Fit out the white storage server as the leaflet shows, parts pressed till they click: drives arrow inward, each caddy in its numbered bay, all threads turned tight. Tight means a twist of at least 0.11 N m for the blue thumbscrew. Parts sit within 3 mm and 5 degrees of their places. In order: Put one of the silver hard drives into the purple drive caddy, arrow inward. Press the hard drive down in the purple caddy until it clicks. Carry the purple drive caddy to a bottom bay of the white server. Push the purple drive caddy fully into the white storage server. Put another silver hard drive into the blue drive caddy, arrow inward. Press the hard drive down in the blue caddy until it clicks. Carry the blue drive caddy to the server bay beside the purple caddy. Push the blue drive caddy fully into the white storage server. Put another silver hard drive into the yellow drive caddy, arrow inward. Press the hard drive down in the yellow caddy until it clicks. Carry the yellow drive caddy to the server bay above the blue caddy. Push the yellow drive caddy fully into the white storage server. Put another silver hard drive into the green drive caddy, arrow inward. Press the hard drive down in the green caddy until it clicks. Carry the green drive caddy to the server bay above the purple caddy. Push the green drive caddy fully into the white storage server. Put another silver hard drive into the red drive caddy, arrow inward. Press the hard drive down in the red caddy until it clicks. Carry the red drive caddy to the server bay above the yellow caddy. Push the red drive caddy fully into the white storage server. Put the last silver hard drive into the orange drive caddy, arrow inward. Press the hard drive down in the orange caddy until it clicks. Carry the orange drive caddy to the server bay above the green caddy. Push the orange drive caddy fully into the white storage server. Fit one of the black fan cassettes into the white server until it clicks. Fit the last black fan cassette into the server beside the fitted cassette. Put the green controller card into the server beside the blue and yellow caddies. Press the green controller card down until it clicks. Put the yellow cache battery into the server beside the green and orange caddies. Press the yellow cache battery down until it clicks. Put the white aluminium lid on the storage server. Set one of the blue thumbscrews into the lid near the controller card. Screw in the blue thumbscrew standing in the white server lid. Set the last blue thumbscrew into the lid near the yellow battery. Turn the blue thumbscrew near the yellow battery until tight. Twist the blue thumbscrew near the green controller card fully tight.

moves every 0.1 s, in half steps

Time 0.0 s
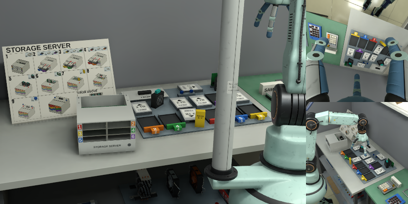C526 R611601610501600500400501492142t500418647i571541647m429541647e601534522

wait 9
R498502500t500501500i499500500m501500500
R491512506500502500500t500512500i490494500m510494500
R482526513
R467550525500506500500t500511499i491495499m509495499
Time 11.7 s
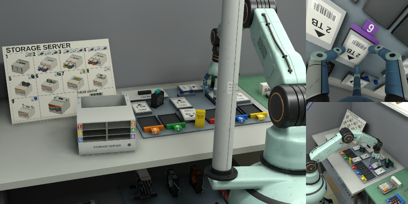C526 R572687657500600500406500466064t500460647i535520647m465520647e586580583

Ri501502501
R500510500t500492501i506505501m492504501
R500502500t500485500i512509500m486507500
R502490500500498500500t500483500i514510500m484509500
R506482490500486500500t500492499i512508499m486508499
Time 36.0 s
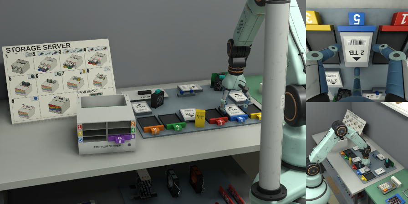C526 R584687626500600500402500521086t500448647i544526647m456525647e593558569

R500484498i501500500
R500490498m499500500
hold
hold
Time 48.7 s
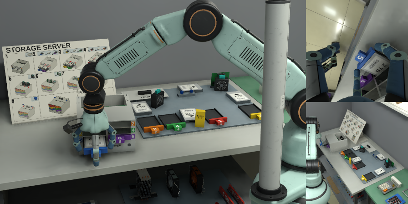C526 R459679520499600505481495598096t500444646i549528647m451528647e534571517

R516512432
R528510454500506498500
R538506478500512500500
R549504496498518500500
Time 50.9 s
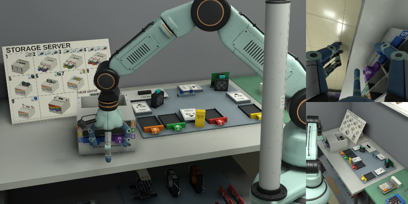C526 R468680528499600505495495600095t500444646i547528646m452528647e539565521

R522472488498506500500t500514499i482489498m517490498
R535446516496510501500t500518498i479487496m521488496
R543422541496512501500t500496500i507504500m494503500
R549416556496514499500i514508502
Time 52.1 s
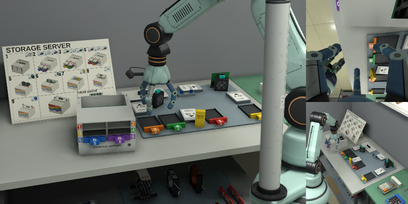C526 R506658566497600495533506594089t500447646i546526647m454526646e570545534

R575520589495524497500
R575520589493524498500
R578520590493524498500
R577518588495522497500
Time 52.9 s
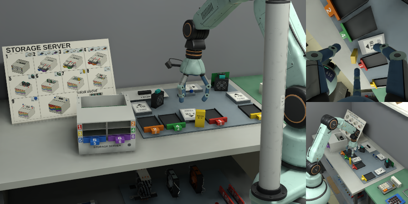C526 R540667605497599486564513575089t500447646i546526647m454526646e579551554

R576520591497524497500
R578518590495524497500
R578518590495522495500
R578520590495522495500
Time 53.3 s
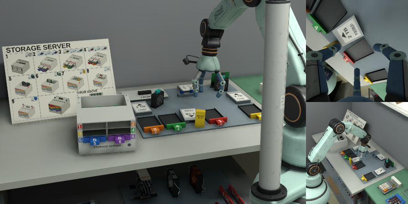C526 R557671624496598482577515562089t500447646i546526647m454526646e584560567

R575520589495522495500
R575518589495522495500
R575518587495522495500
R575520587495524495500
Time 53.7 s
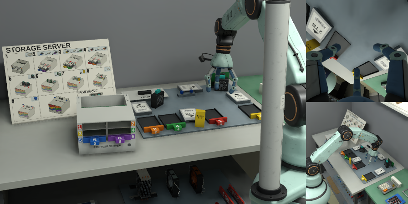C526 R575675644496597478587515547089t500447646i546526647m454526646e591574581

R572518585497522495500
R569518580497520495500
R551512558497514497500
R531508536500508498500
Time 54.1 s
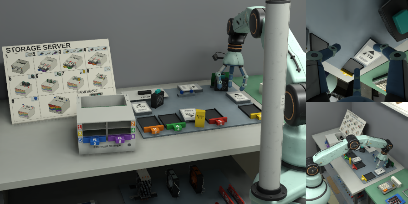C526 R589679660495597474593513533089t500447646i546527647m454526646e599592592

R513504519500504500500
R503502505500502500500
hold
hold
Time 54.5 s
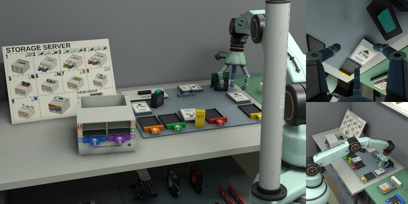C526 R591679662495597474594513531089t500447646i546526647m454526646e600596594

hold
R500516502
R502532501
R502536501500498500500
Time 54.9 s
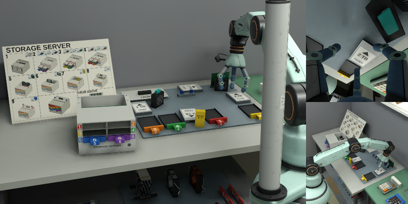C526 R591682662495597475594513531089t500447646i546526647m454526646e600598594

R502530500
R502518493
R505506486
R506500484
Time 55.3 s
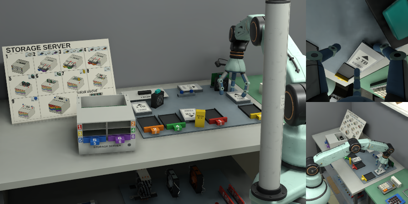C526 R592687661495597474594513532090t500447646i547527647m454526646e600597594

R504496485
R502484491
R500472500i497500500
R500468502i497499500
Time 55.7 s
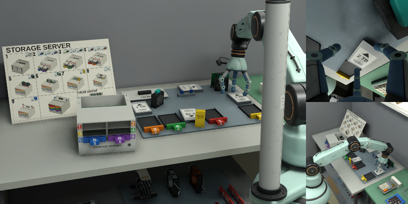C526 R592684659495597475594513532090t500447646i547527647m454526646e600593593

R500470500i499500500
R500480500
hold
hold
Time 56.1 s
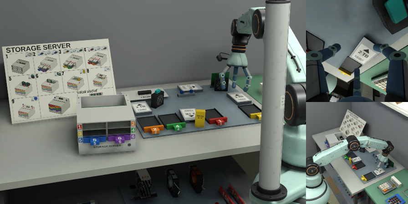C526 R592680659495597475594513532089t500447646i545527647m454526646e600591592

hold
hold
R504500499506488501500
R510502500515474503500
R519508502528454504500
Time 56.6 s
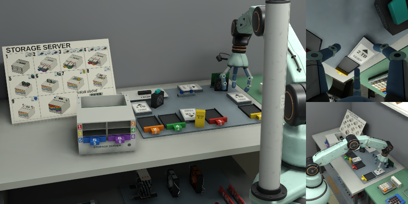C526 R593680659496597477591513539089t500447646i545527647m454526646e600587591

R525514502533442502500
R522514499529448501500
R515512501520464499500
R506508501510482498500
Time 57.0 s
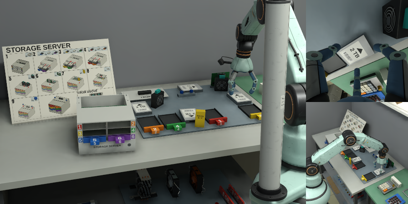C526 R597683660499600497571503571089t500447646i545527647m454526646e601576585

R502502500504494499500
R500500500
R500500500
hold
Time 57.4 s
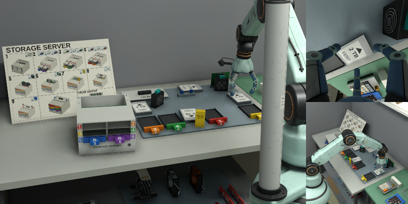C526 R598683660500600501567500574089t500447646i545527647m454526646e601576584

hold
R500510500
R500518500
R498524500
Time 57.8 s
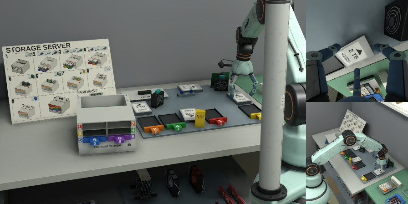C526 R598686660500600500567500574089t500447646i545527647m454526646e601577585

R498524500
R500522500
R500518500
R500512500
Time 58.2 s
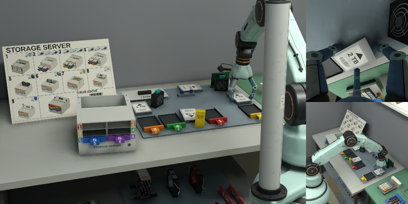C526 R598690660500600500567500574089t500447646i545527647m454526646e601579587

hold
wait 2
Rt500505500i496497500m505497500
hold
Rt500505500i496497500
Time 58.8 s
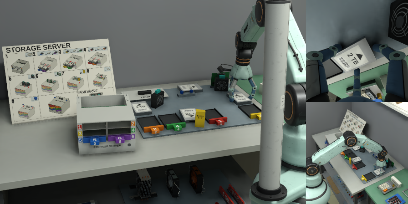C526 R598690660500600500567500574085t500449646i544526647m456525646e601579587

Rt500505500i496497500m504497500
Rt500499500i496498500m500499500
Rt500501500i499499500m501499500
Rt500507499i492495499m509495499
Rt500515498i484491497m517490497
Rt500518497i479488495m521488495
hold
Rm520487495
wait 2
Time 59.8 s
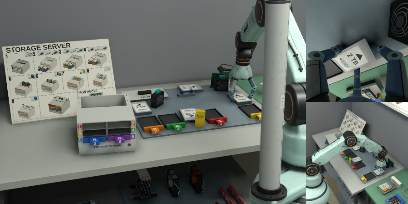C526 R598691660500600500567500574076t500453646i539522647m460523646e601579587

R500488500
R501476496
R504472485
R510476467
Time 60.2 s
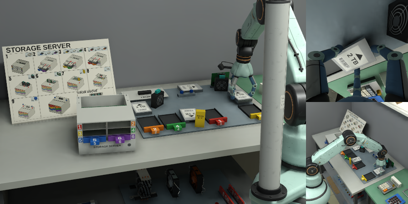C526 R598687659500600500567500574076t500453646i539522647m460523646e601576585

R518482440500502500500
R523492418498504500500
R527496407
R526498413500502498500
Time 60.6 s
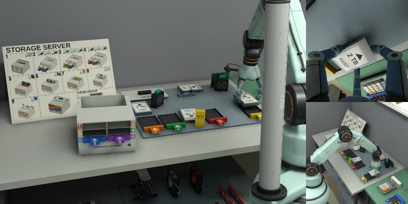C526 R603685643499600500568500573076t500453646i539522647m460523646e602564576

R519498436500502498500
R512498458
R506498482
hold
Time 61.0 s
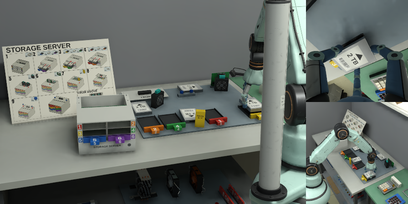C526 R606684633500600501569499573076t500453646i539522647m460523646e603559571

hold
Rm519486495
hold
hold
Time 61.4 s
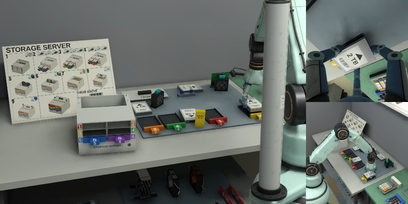C526 R606684633500600500569500573076t500453646i539522647m460523646e603559571

R500500498499500502500
R500504498
R500512498499500502500
R500520500
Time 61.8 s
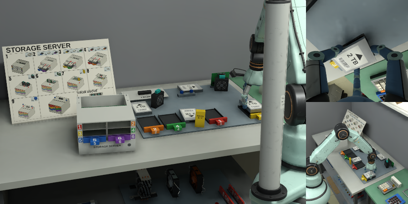C526 R606686632499600499569501573076t500453646i539523647m460523646e604559572

R500520500
R500514500
hold
hold
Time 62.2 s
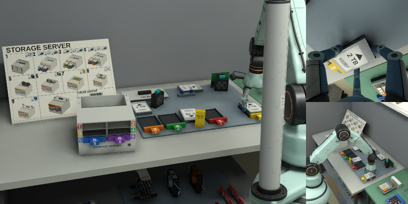C526 R606688632499600499569501573076t500453646i539522647m460523646e604561573

R498506500
hold
R500506498t500512498i487491497m515490497
Rt500504500i496497500m505497500
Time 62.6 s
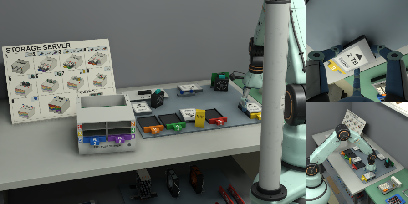C526 R606688632499600499569501573076t500453646i539523647m460523646e603561574

Rt500499500i501501500m499500500
Rt500497500i503502500m497502501
Rt500496500i504502500m496502500
hold
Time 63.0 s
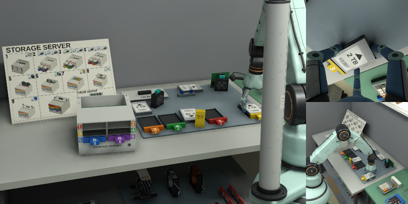C526 R606689632499600499569501573082t500450646i541524647m457525646e603561574

Rt500499500i502501500
Ri502501500
R500498500
R500492500
R500486500
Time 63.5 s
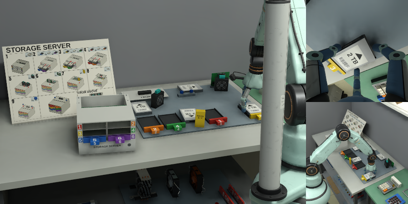C526 R606688632498600499569502573086t500449646i544525647m455525646e604561573

R500484500
R500484500
R500488500
hold
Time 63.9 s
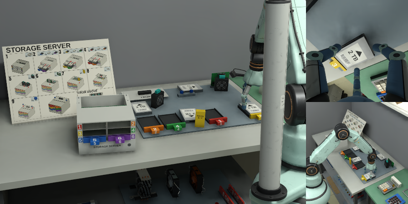C526 R606685632498600499569502573087t500449646i544525647m455525646e604559572

hold
hold
R498500499502484500500t500510500i491495500m509495500
R497500495502468500500t500512499i486492498m515492499
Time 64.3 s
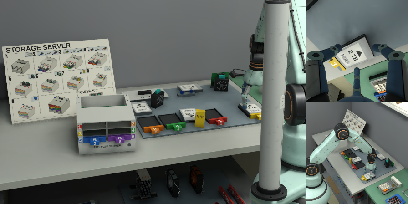C526 R605685632499600500562501578078t500454647i541523647m459523646e603559572

R495498489502448500500t500504500i497498500m504498500
R493498487501434498500t500503500i496498500m504498500
R493498489500442498500i501501501m499501501
R494498493500460498500
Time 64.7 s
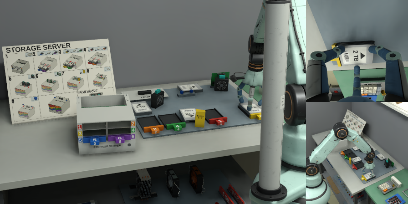C526 R604685629500600500525500597066t500459646i536521647m464521646e603558570

R497500497500480500500
hold
R500508500
R500514500500500500500
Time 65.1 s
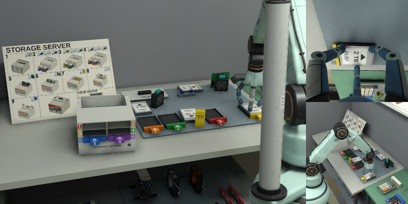C526 R604686629500600500520500598067t500459646i536521647m464521647e602558570

R500520500
R500524500
R500530500
R500534500
